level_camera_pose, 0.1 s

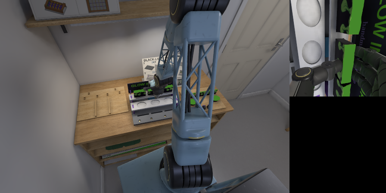R 76 760 683, -10 89 44, -19 -45 87, 19, tips 0 -1 166, 30 41 178, 0 41 178, -30 41 178. Base. Camera 1781, 0 77 64, 100 0 0
R519690421490589544481455587019t500500500i500500500m500500500r500500500 B500500500

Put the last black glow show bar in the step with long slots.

R519691422492592537480462590004t500506496i500495499m500495499r500495500
